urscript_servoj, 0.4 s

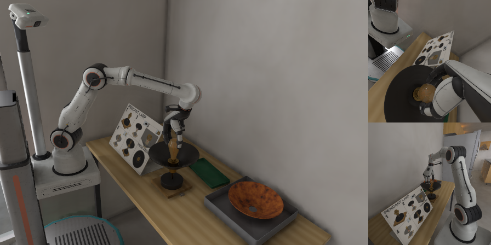R joints 34 22 79 -19 115 -166, 517 -255 257, 1 -23 -97, -5 97 -23, 66, tips 21 22 177, 34 110 178, 9 110 178, -14 57 94, -30 55 85. Torso joints 458. Camera -58 -1252 905, 48 77 -42, 86 -50 8
servoj([0.5923, 0.3882, 1.3714, -0.3360, 2.0057, -2.8957])
rq_move(131)
set_thumb([0.021, 0.022, 0.177])
set_index([0.034, 0.110, 0.178])
set_middle([0.009, 0.110, 0.178])
set_ring([-0.014, 0.057, 0.094])
set_little([-0.030, 0.055, 0.085])
set_torso([0.458])

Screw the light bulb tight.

rq_move(150)
set_thumb([0.021, 0.023, 0.177])
set_index([0.034, 0.101, 0.178])
set_middle([0.009, 0.100, 0.178])
